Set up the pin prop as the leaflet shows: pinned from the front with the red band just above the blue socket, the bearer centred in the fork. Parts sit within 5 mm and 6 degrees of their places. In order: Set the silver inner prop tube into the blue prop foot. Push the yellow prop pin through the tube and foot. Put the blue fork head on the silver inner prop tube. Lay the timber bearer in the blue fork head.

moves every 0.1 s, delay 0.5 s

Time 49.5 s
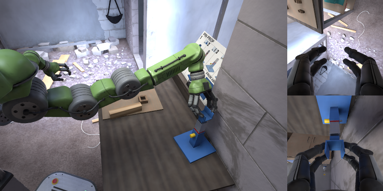C542 R567641383525581447591499541038t518472646i518527646m482527646r482472646e482603384 L371668489528578556419551470046t518531647i518469647m482469646r482531646e324662396

R497503499
R498503500
R498503500
R498503499
R498503499
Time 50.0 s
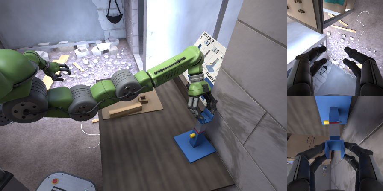C542 R567644383525581447591499541038t518472646i518527646m482527646r482472646e482605384 L371668489528578556419551470046t518531647i518469647m482469646r482531646e324662396

R498503499
R498503499
R498503499
R498503499
hold
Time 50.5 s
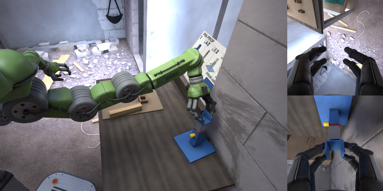C542 R567647383525581447591499541038t518472646i518527646m482527646r482472646e482607384 L371668489528578556419551470046t518531647i518469647m482469646r482531646e324662396

hold
hold
R498499499t500519494i500472490m500472490r500527491
Rt500506499i500490498m500490498r500510498
R498498500t500499500i500501500m500501500r500499500
